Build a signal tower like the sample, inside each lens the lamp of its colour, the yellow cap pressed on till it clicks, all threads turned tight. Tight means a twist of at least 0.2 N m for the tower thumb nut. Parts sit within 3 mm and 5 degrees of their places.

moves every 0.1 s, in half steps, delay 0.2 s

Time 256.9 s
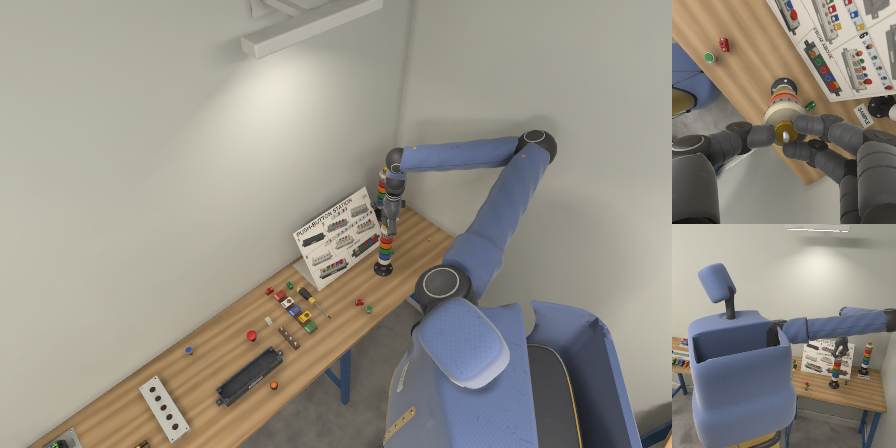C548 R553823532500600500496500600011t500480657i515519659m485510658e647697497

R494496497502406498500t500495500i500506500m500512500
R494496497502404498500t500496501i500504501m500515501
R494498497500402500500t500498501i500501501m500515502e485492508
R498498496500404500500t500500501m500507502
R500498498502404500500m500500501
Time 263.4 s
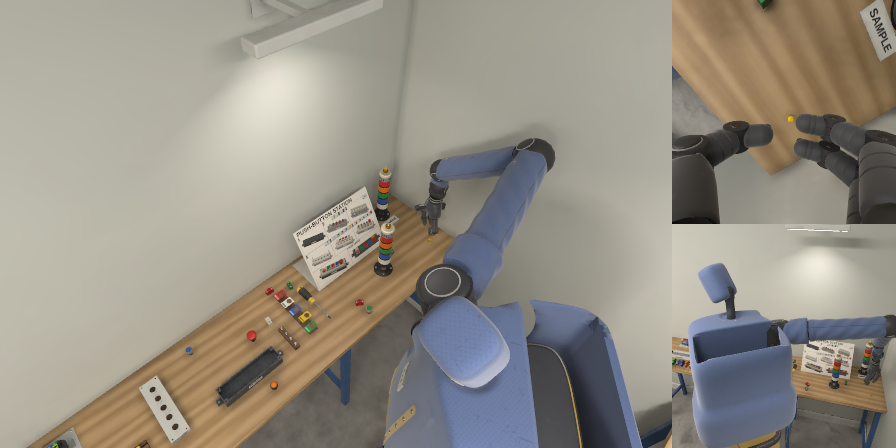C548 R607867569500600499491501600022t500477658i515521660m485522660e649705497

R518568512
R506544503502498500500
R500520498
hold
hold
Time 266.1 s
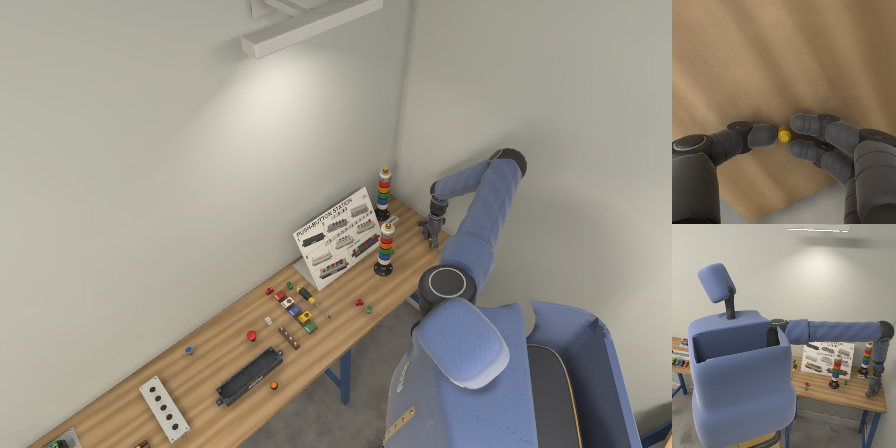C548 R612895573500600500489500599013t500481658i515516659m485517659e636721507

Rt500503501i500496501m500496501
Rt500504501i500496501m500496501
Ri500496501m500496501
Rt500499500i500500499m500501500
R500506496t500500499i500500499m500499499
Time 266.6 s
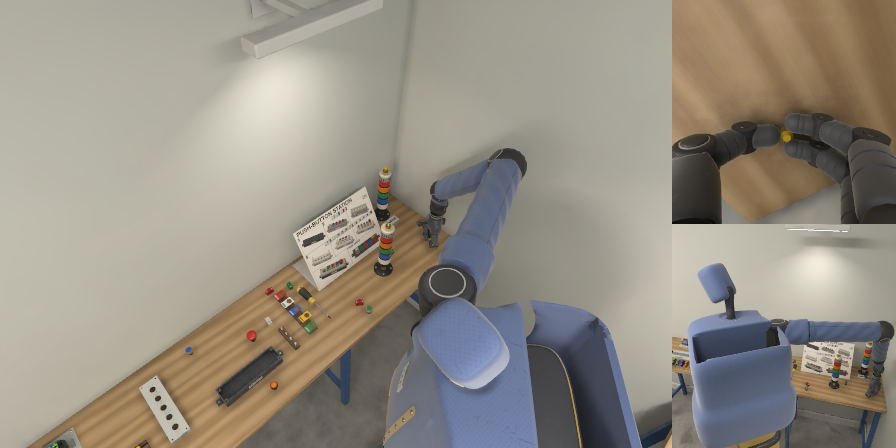C548 R612895573500600500489500599003t500485658i515510660m485511660e636721507

Rt500502498i500499498m500498498
Rt500503499
Ri500498500m500497500
hold
hold
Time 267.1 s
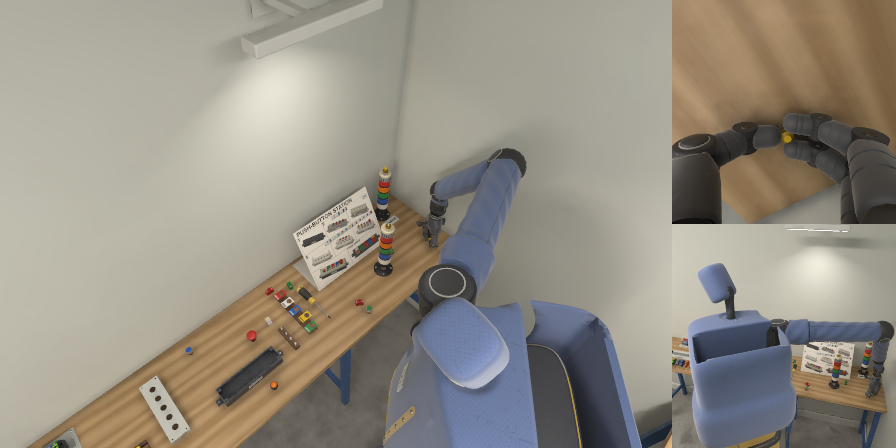C548 R612895573500600500489500599000t500486657i515508658m485510658e636721507

R499498494m500498500
R499494494t500501500
R497478494t500501500i500499500m500498500
R491458493m500499500
R482432484t500500501i500500501m500499500
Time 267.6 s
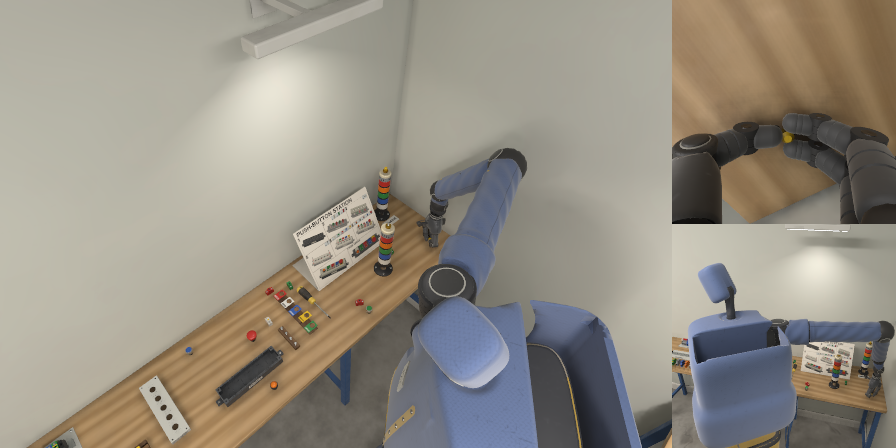C548 R612895572500600500489500599000t500487657i515508659m485510659e636721507

R473412475
R466404470t500501500i500499500
R458402469
R454404469m500498499e520464481
R452404468e520470481
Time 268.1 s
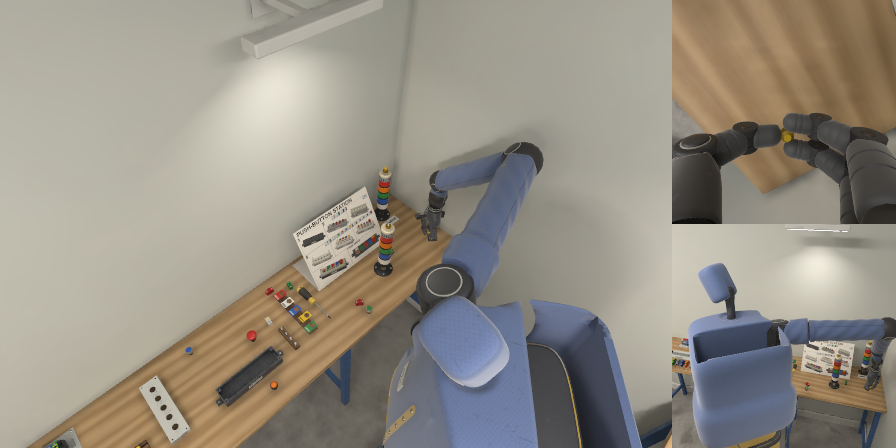C548 R606876568500600500489500599001t500486658i515508660m485511660e645710501

R452404466e518470482
R451404464e510472487
R449406464e507474489
R447406464e507474489
R447406462e503476492
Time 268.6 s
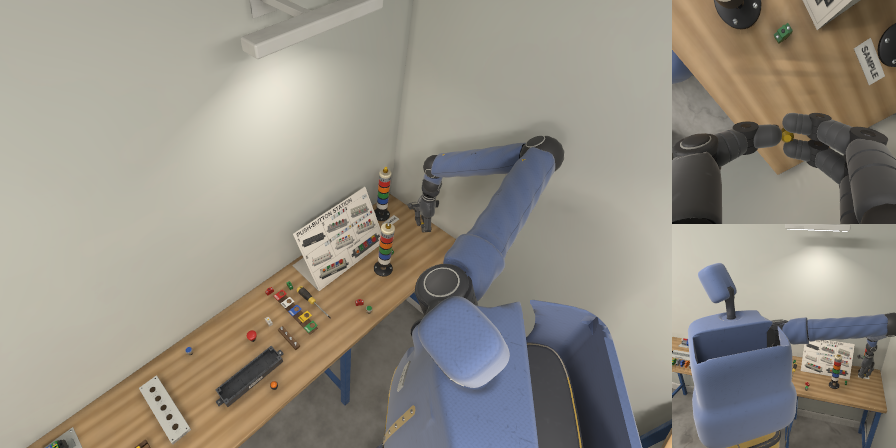C548 R594850560500600501489499599000t500486658i515508660m485510660e653699493

R447408462e501480494
R447410462
R443410461
R438412457
R436418455
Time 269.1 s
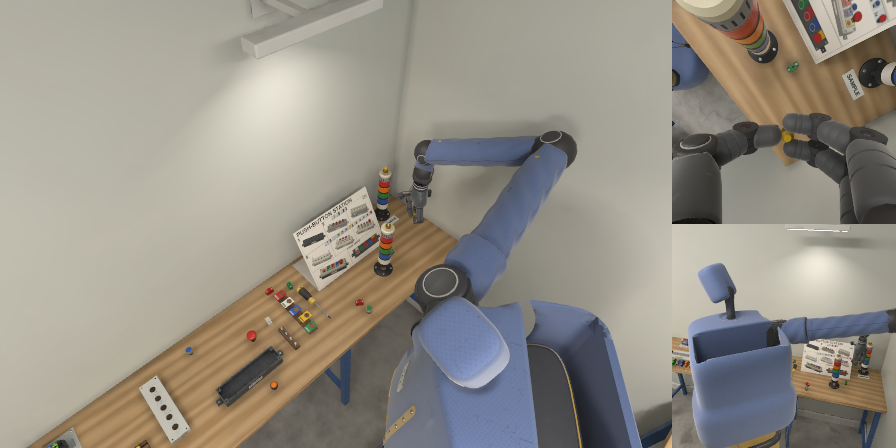C548 R580826550500600501489499599000t500486658i515508660m485510660e656691488

R428432450e482500516
R421450447e473506525
R421482449e457486531
R430512454e446484537
R452530468
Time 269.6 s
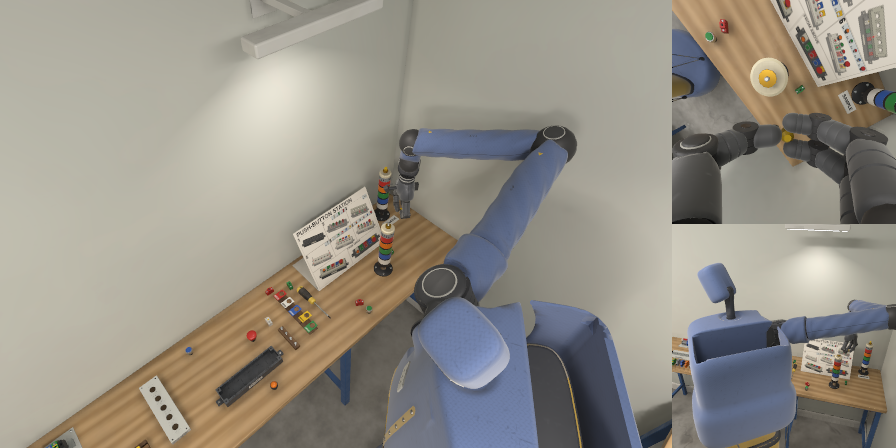C548 R562806538500600501489499599000t500486658i515508660m485510660e654687490

R476532483
R493518493
hold
hold
hold
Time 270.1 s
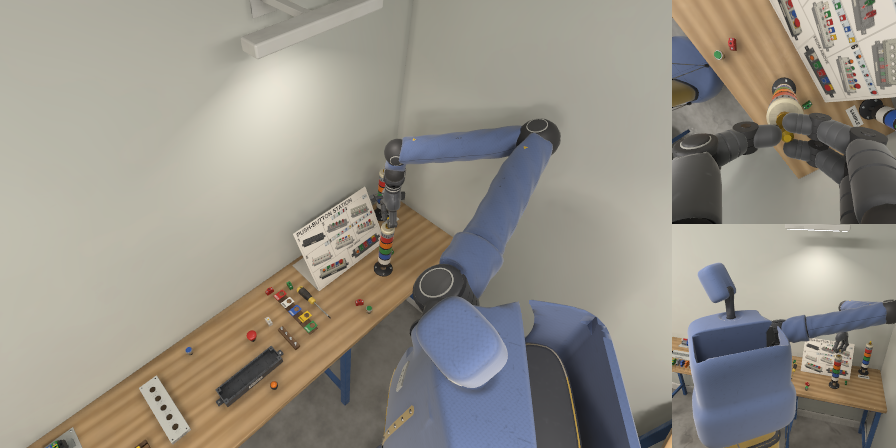C548 R552812532500600500489500599000t500486658i515508660m485510660e646686496

hold
R500508496
R501518494
R502518496
R500514496
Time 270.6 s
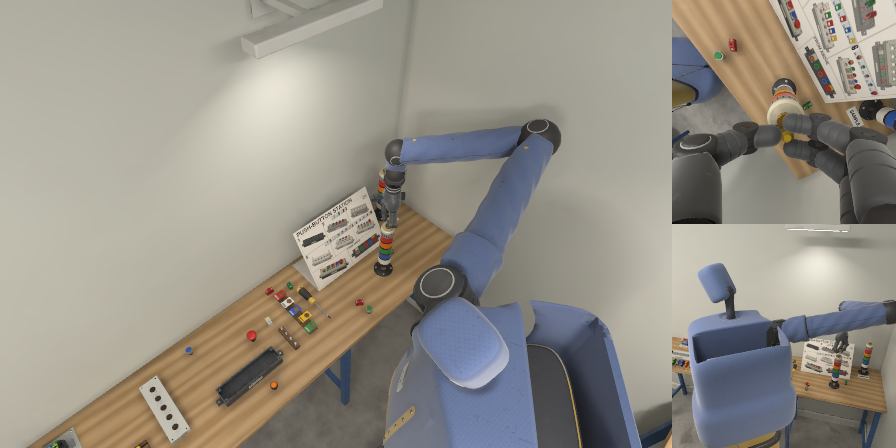C548 R552813531500600500489500599000t500486658i515508660m485510660e646686496

R500510496
R500508498
R500504498
hold
hold
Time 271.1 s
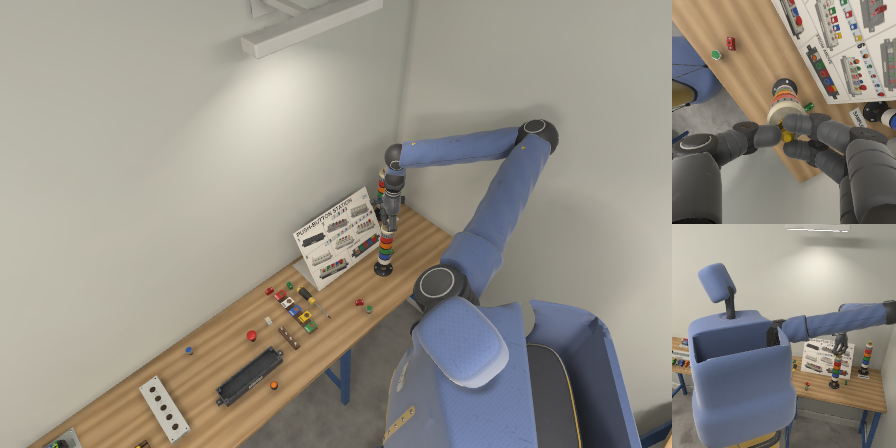C548 R552817531500600500489500599000t500486658i515508660m485510660e645687497

hold
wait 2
R502496496
hold
hold
Rm500498500
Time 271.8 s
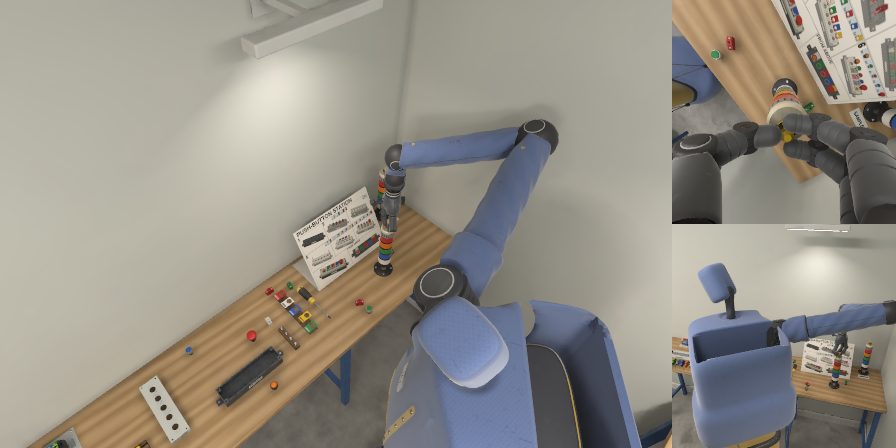C548 R552818531500600500489500599000t500486658i515508660m485510660e645687496

hold
Ri500500499m500499500
Rt500497500i500505500m500503500
Rt500494501i500510501m500508500
Rt500493501i500511501m500509500
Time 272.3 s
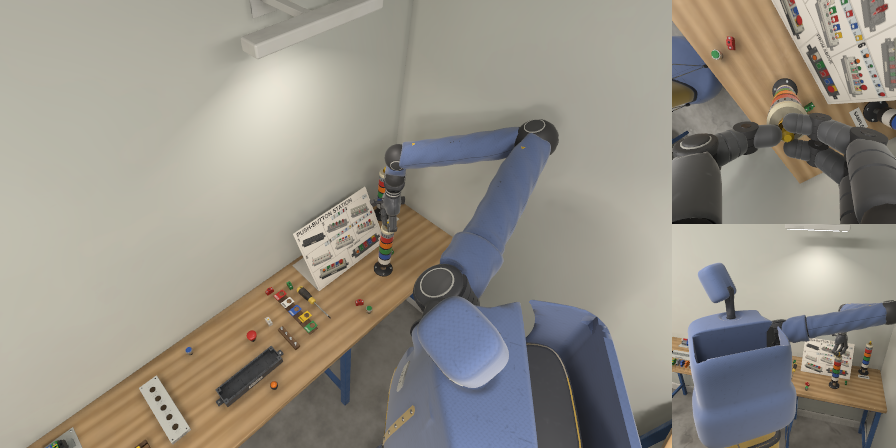C548 R552817531500600500489500599001t500486658i515508660m485511660e645687496

Rt500495500i500509500m500508500
Ri500504500m500504500
Rm500501500
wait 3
R500492498
R500480498
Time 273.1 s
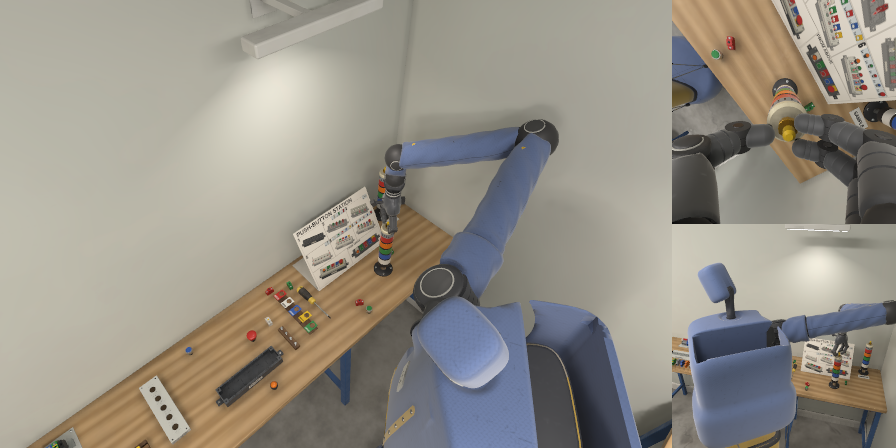C548 R552818531500600500489500599019t500479658i515520660m485520660e645687496

R500472500
R500472502
R497480510
R496490521
R497498523
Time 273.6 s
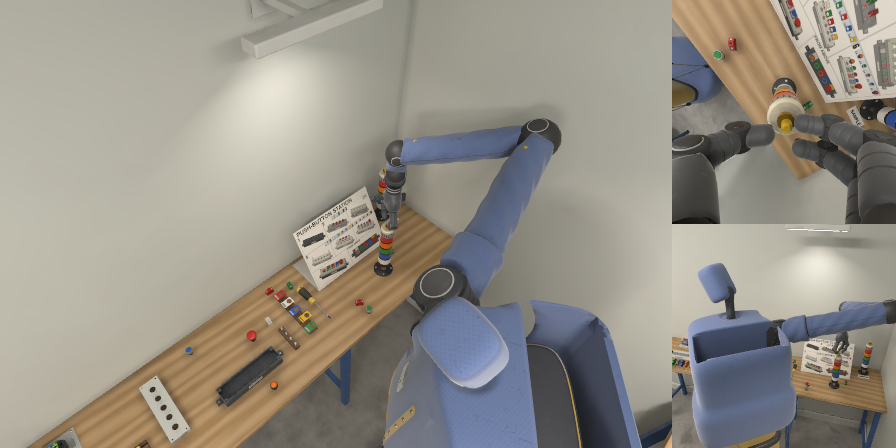C548 R552813532500600500489500599019t500479658i515520660m485520660e646686495

R496504519
R497510512e489514511
R500514504e493516509
R500516498
R500520496
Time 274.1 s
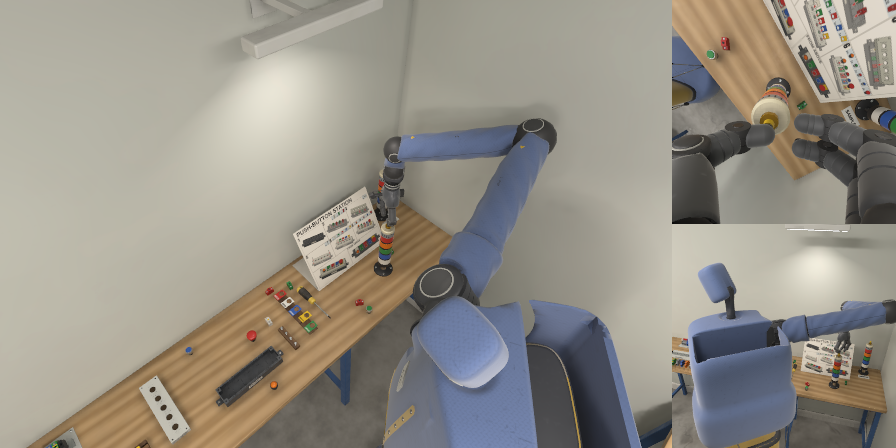C548 R551814537500600500489501599019t500479658i515520660m485520660e644687497

R500526498t500499503
R500532502t500497505
R500532504
Rt500496508
Rt500495510
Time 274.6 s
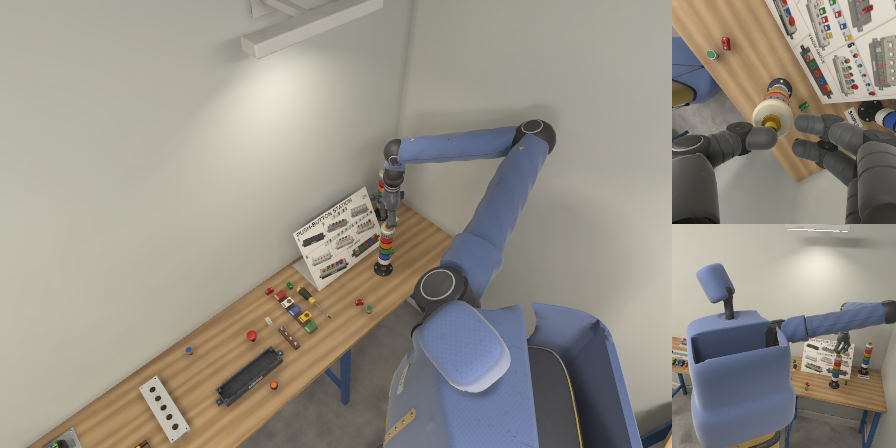C548 R551816536500600499489501599016t500482652i515520660m485520660e643688498

Rt500494511
Rt500494512
R498522504t500494513
R498512502t500493514
R500500502t500493514
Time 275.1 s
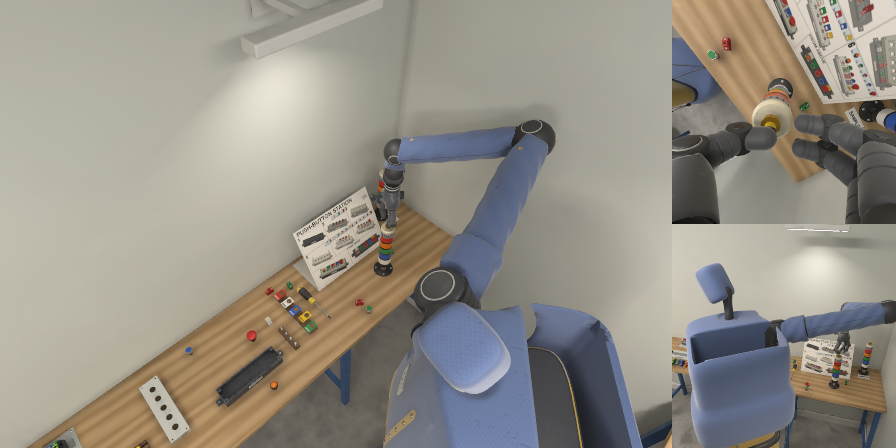C548 R551816537500600498489502599016t500481652i515520660m485520660e642688498

R500490500t500492513
R501486492
R501488478t500493506
R502496468t500493503
R504508465t500494501
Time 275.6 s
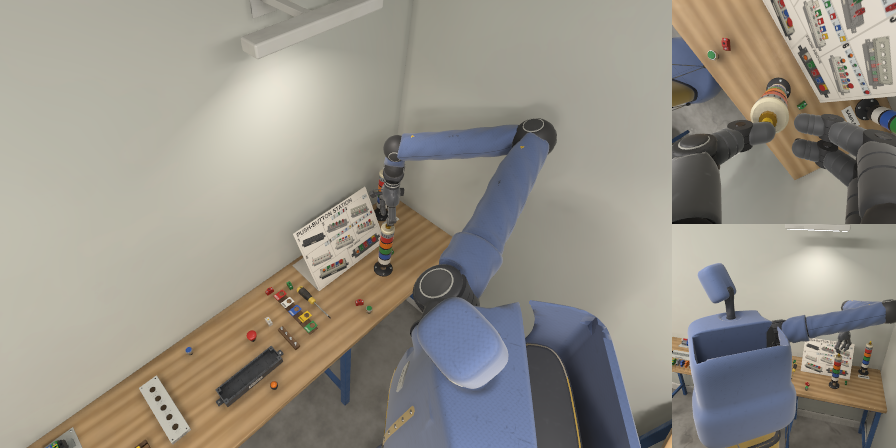C548 R551813537500600499489501599019t500479665i515520660m485520660e644687497

R503520471t500498498
R500526486t500505493e499512506
R500522496t500506493e495516509
R500510498
hold
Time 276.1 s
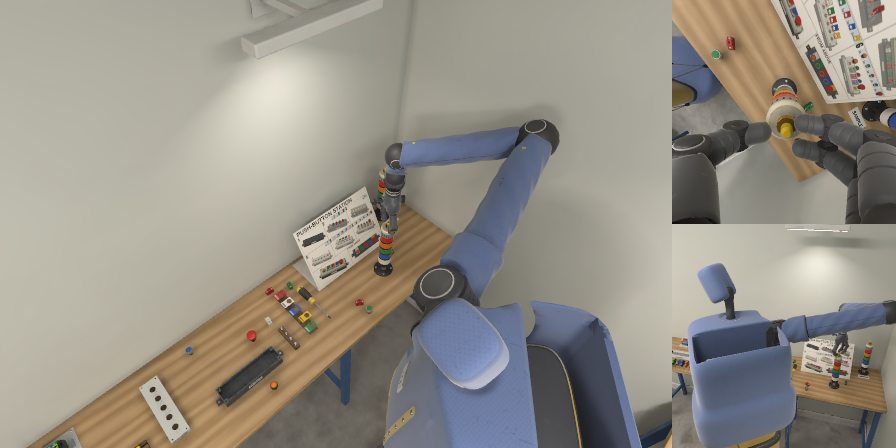C548 R552817531500600500489500599021t500476662i515520660m485520660e645687496

hold
Rt500504499i500495500m500495500
hold
Rt500504500i500495500m500495500
Rt500503500i500495500m500495500
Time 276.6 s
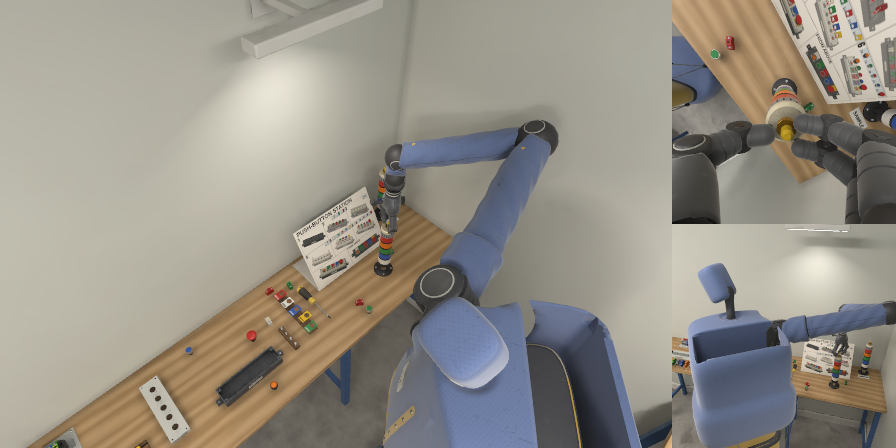C548 R552818531500600500489500599017t500479659i515519660m485519660e645688497

Rt500503500i500495500m500495500
R500498498t500504500i500495500m500495500
Rt500504500i500495500m500495500
Rt500500499i500499500m500499500
Ri500500499m500500499
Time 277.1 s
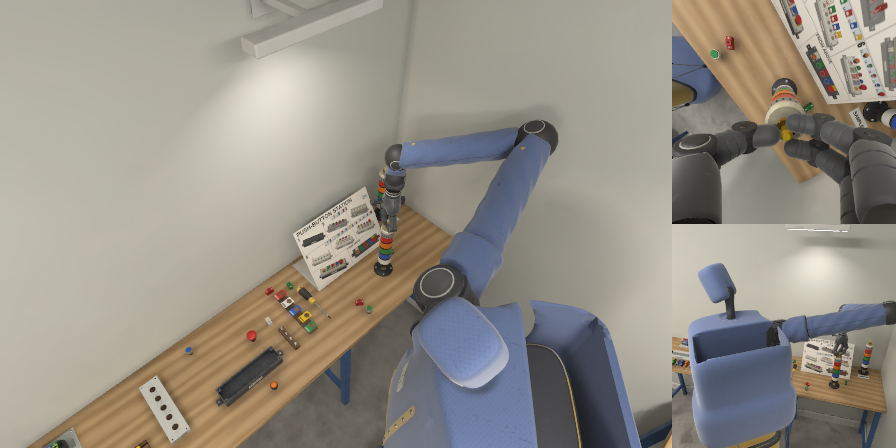C548 R552818532500600500489500599004t500485659i515511660m485511660e645688497

hold
R500496498t500502499i500498499m500499499
R500494498
R500492498
R500490498m500499500
hold
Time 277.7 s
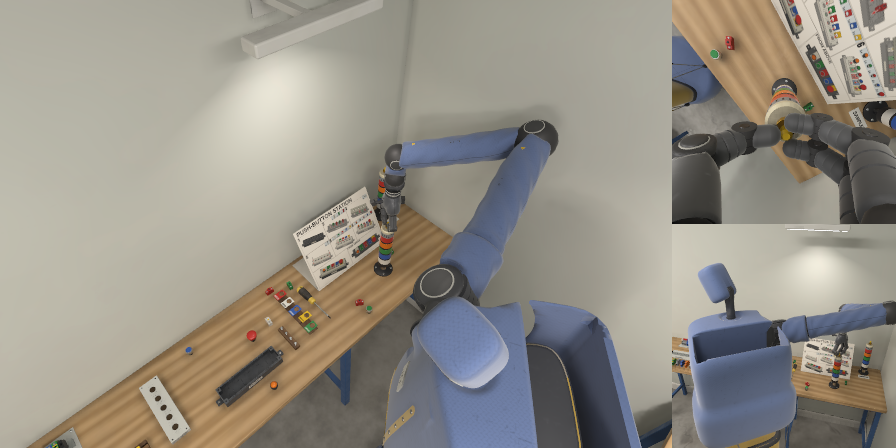C548 R552818532500600500489500599002t500485658i515509660m485510659e645688497

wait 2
Rt500501500
R500496496t500496501i500506501m500506501
Rt500485502i500513501m500518502
Rt500479502i500519502m500519502
Rt500482501i500519501m500520501
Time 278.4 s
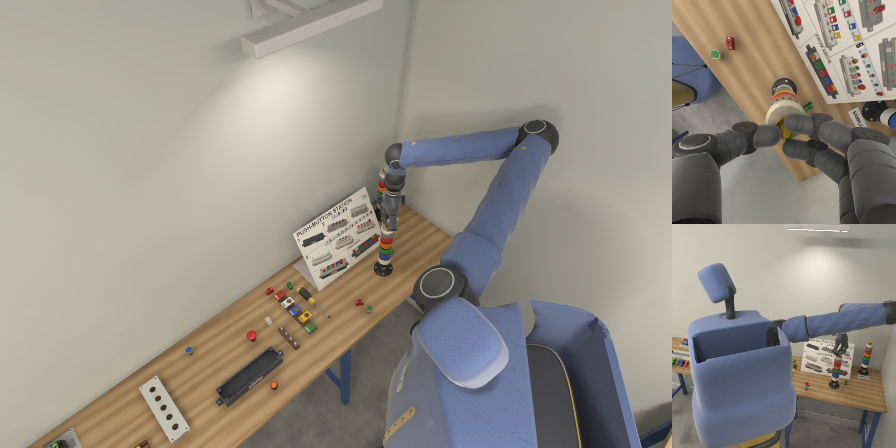C548 R552817532500600500489500599005t500484659i515511660m485511660e645687496

Ri500516500m500513500
Ri500510500
hold
hold
R500496498
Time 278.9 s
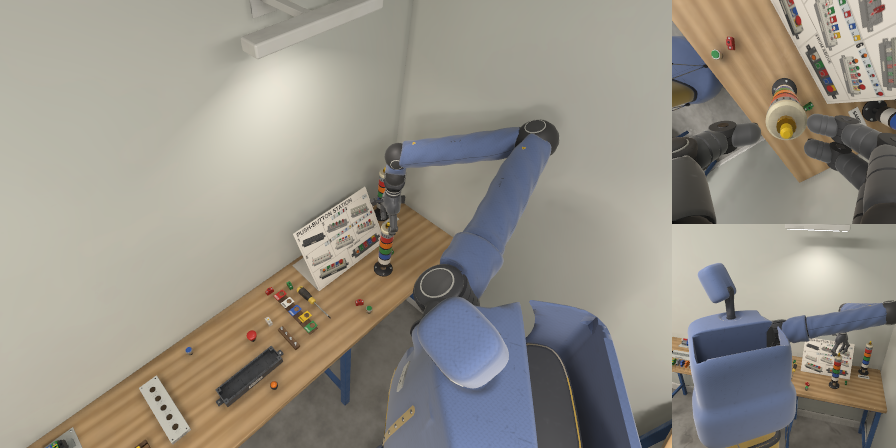C548 R552817532500600500489500599048t500464660i515533661m485534661e645687496

R500492498
R502478496
R501462490
R503442473
R507430455
R507432439e525484475
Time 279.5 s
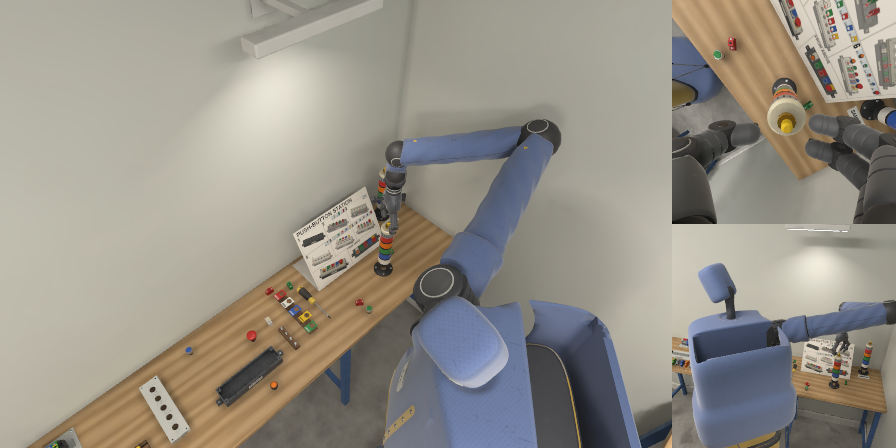C548 R552812531500600500489500599049t500463660i515535661m485535661e646686495

R506446431e523486477
R505464441e511470478
R501480460e496458484
R499492478e493470493
hold
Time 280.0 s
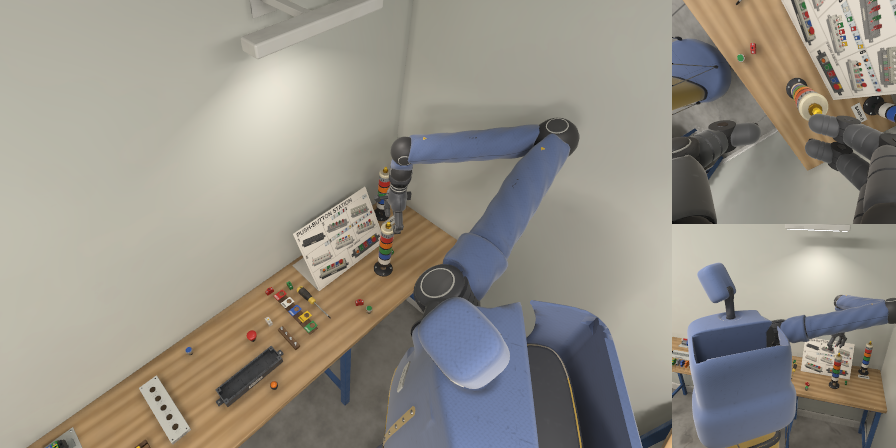C548 R554798518500600501489499599050t500463660i515535661m485535661e653679487

hold
hold
hold
hold
hold
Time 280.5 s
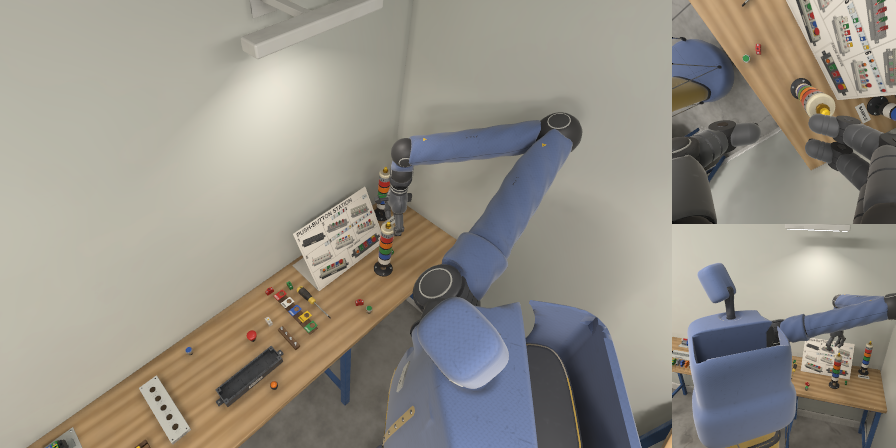C548 R554797514500600500489500599050t500463660i515535661m485535661e652675486

hold
hold
hold
hold
hold
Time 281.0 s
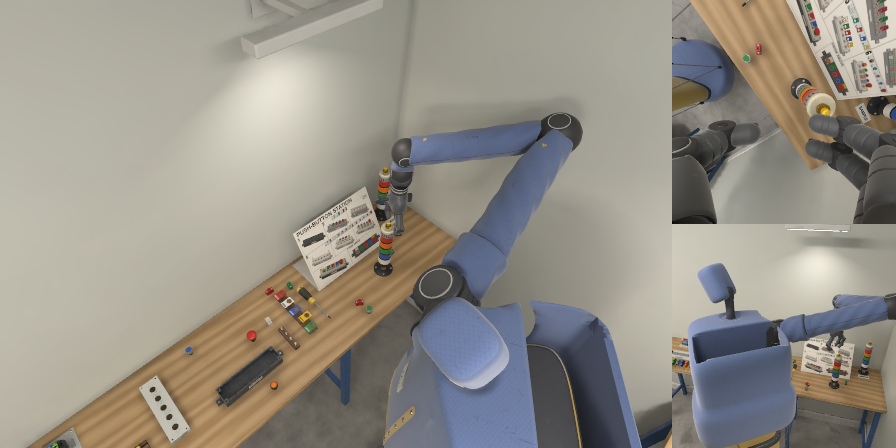C548 R554797514500600500489500599050t500463660i515535661m485535661e652675486

hold
hold
hold
